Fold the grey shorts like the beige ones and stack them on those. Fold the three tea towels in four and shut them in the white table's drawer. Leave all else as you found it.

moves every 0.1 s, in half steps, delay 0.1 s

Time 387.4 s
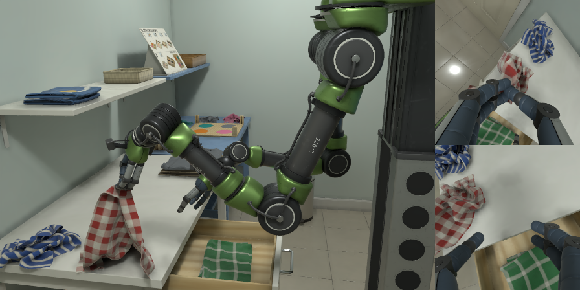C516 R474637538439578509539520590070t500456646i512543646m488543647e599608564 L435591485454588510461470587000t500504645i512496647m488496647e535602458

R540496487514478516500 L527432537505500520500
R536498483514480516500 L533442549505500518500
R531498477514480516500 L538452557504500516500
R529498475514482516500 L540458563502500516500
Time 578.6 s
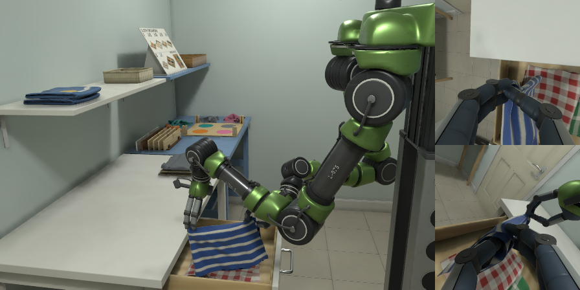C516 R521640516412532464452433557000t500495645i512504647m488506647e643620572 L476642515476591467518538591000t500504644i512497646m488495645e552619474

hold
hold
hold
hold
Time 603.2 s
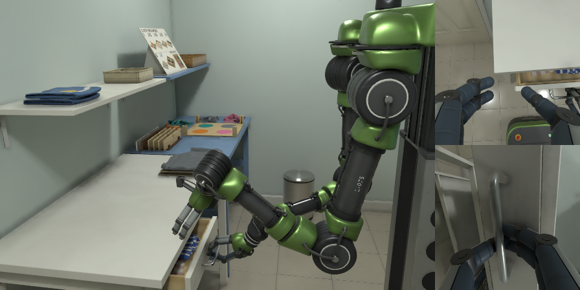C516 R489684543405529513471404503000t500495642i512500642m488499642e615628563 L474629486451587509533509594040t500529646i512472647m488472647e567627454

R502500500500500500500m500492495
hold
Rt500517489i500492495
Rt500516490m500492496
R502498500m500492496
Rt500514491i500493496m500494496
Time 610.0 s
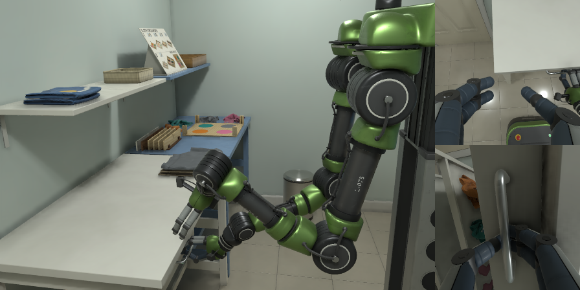C516 R465685548402516514484401502000t500497641i512500643m488500642e596628558 L474629486451587509533509594040t500529646i512472647m488472647e567627454

R486496502502500514500
R484496502502500514500t500517491
R482494503502500514500
R480494503500500514500t500516491i500489494
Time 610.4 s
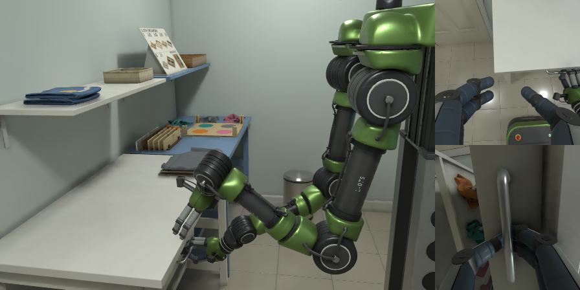C516 R465685548401509514491400501000t500498641i512500643m488500642e595628557 L474629485451587509533509594040t500529646i512472647m488472647e567627454

R500500500500500498500
hold
hold
hold
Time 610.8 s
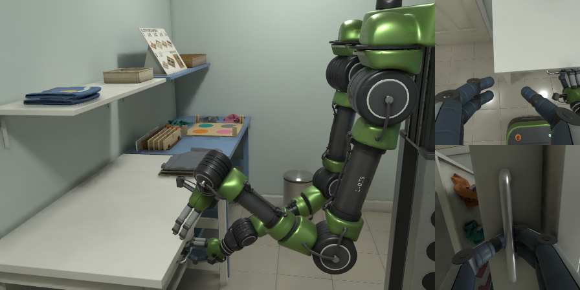C516 R465685548401509514491400501000t500498641i512501643m488500642e595628558 L474629486451587509533509594040t500529646i512472647m488472647e567627454

R500498502
hold
hold
R504498500
R508496500i500489495
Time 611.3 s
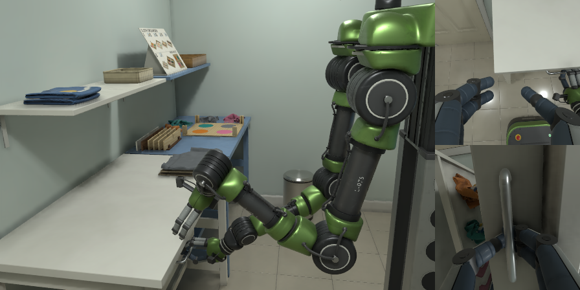C516 R465685548401510514490400501000t500498641i512501643m488500643e596628558 L474629486451587509533509594040t500529646i512472647m488472647e567627454

R510496498t500508496i500496498m500496498
R510496498t500496501i500506502m500506502
R508496498t500481504i500517503m500518504
R508496500t500489504i500511503m500512504
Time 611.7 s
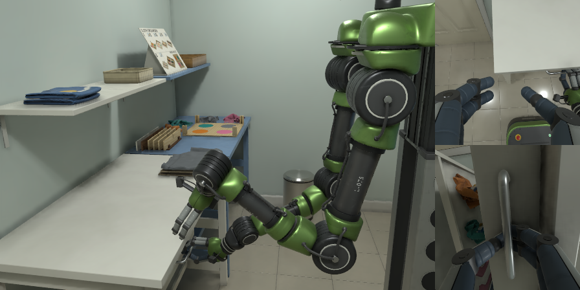C516 R466685548401510514490400501000t500492643i512506645m488506644e597628558 L474629486451587509533509594040t500529646i512472647m488472647e567627454

Rt500484502i500516502m500516502
Rt500491501i500511501m500511501
Rm500508500
hold
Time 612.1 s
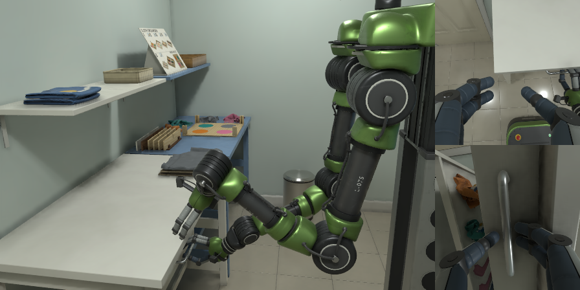C516 R467685548402510514490400501026t500477646i512521647m488520647e598628558 L474629486451587509533509594040t500529646i512472647m488472647e567627454

Rm500503500
Rm500503500
Ri500502500m500504500
R502496498
R510496498
R522494495t500498500i500503500m500506501
R536494493i500504500m500506501
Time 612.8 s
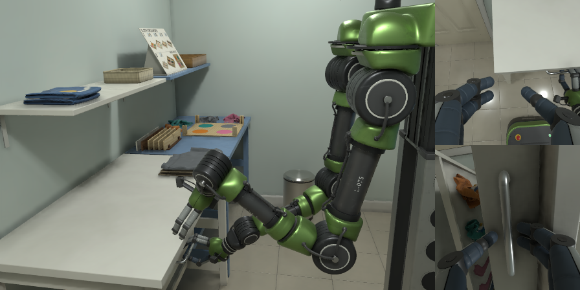C516 R467685548401509514491400501028t500476646i512522647m488521646e599628558 L474629486451587509533509594040t500529646i512472647m488472647e567627454

R548496491t500496500i500506500m500509501
R558496490i500504500m500508500
R568494488t500496500i500503500m500505500
R580484490498500496500t500488500i500510500m500509500
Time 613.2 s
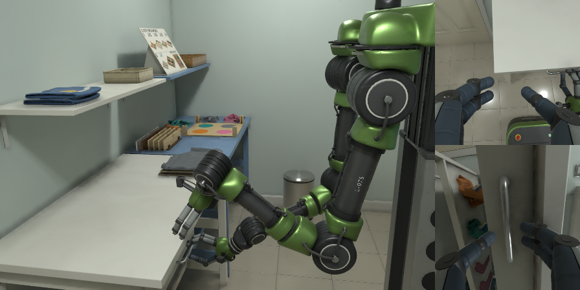C516 R475684546402510514490400501039t500473646i512528647m488530647e607629560 L474629486451587509533509594040t500529646i512472647m488472647e567627454

R588470493498502492500i500510500
R592450501498502488500
R592430507498504484500
R588410515495504482500
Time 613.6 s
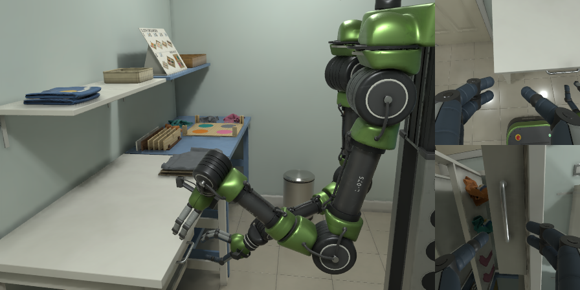C516 R490679545402515515485401502058t500462646i512537647m488537647e622627566 L474629486451587509533509594040t500529646i512472647m488472647e567627454

R581396522495504482500
R569388526495504480500
R555390528495504480500
R539406525497504482500
